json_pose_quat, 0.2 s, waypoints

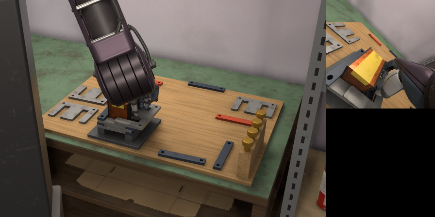R 264 -327 86, 0 1 -100, 84 -54 0, 30, tips 13 22 103, 20 65 105, 5 64 104, -8 34 53, -18 33 48. Base. Camera -756 -202 700, 85 -15 -51, -17 -98 1
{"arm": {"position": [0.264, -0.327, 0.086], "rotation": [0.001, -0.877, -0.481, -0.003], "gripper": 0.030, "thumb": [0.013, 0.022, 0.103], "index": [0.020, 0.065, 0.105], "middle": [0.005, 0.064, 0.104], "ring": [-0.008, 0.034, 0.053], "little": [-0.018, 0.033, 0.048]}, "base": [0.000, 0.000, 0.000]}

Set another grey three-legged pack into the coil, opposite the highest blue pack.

{"arm": {"position": [0.242, -0.337, 0.094], "rotation": [-0.002, -0.879, -0.477, -0.001], "gripper": 0.045, "thumb": [0.013, 0.010, 0.104], "index": [0.020, 0.069, 0.105], "middle": [0.005, 0.068, 0.105], "ring": [-0.008, 0.034, 0.056], "little": [-0.018, 0.033, 0.049]}}
